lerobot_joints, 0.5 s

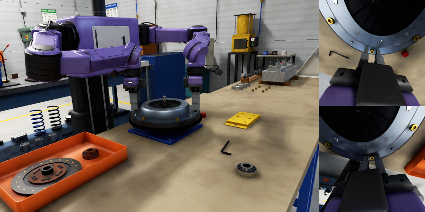R joints 73 35 89 131 -71 -111 101, 303 -50 100, 0 0 -100, 52 -85 -1, 22. L joints 87 29 81 92 -64 -96 -56, 511 77 101, 0 0 -100, -52 85 0, 22. Torso joints 790. Base. Camera 997 -664 361, -65 71 -28, 75 66 -5
{"right_j1.pos": 73.1, "right_j2.pos": 34.7, "right_j3.pos": 89.0, "right_j4.pos": 131.4, "right_j5.pos": -71.3, "right_j6.pos": -110.9, "right_j7.pos": 101.1, "right_grip.pos": 23, "left_j1.pos": 87.2, "left_j2.pos": 28.7, "left_j3.pos": 81.5, "left_j4.pos": 91.9, "left_j5.pos": -63.8, "left_j6.pos": -95.9, "left_j7.pos": -55.9, "left_grip.pos": 23, "t1.pos": 789.7, "forward.pos": 0.0, "left.pos": 0.0, "turn_left.pos": 0.0}

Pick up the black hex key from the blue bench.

{"right_j1.pos": 76.6, "right_j2.pos": 34.6, "right_j3.pos": 90.7, "right_j4.pos": 132.5, "right_j5.pos": -66.0, "right_j6.pos": -112.5, "right_j7.pos": 102.8, "right_grip.pos": 23, "left_j1.pos": 90.2, "left_j2.pos": 29.0, "left_j3.pos": 81.5, "left_j4.pos": 92.7, "left_j5.pos": -60.3, "left_j6.pos": -97.8, "left_j7.pos": -54.9, "left_grip.pos": 23, "t1.pos": 789.7, "forward.pos": -0.1, "left.pos": 0.0, "turn_left.pos": 0.0}
